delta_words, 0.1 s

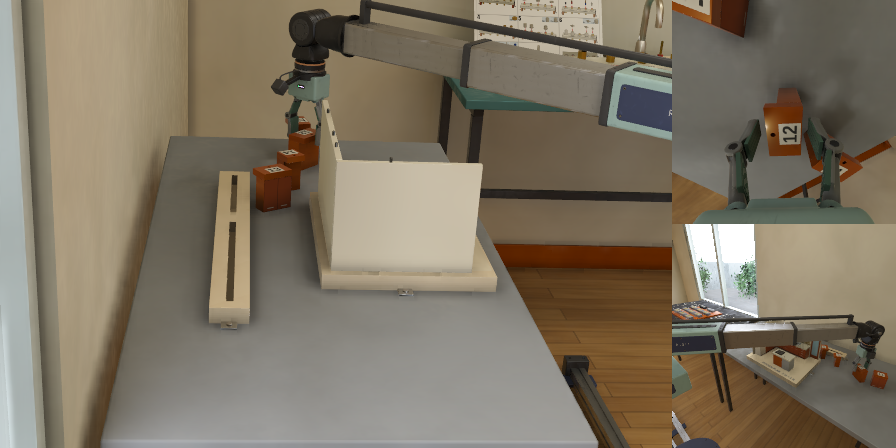R -28 672 2197, 0 100 0, -80 0 60, 61. Camera 717, 2 37 93, 100 -5 0

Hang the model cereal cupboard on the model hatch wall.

R right 0 close 40
